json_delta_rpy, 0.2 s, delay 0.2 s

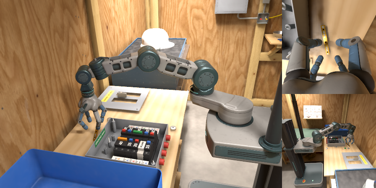R 713 96 52, 0 0 -100, 81 -59 0, 64, tips 0 -41 157, 41 0 157, 0 42 158, -41 0 157. Base. Camera 199 931 704, 26 -84 -47, -96 -26 -6

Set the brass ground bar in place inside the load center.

{"arm": {"position": {"x": -1.8, "y": -3.2, "z": 0.3}, "rotation": {"roll": 0.0, "pitch": 0.2, "yaw": 1.0}, "grip": 0.29, "thumb": {"thumb_x": 0.0, "thumb_y": 2.6, "thumb_z": 0.0}, "index": {"index_x": -2.0, "index_y": 0.0, "index_z": 0.0}, "middle": {"middle_x": 0.0, "middle_y": -2.3, "middle_z": 0.0}, "ring": {"ring_x": 2.0, "ring_y": 0.0, "ring_z": 0.0}}}
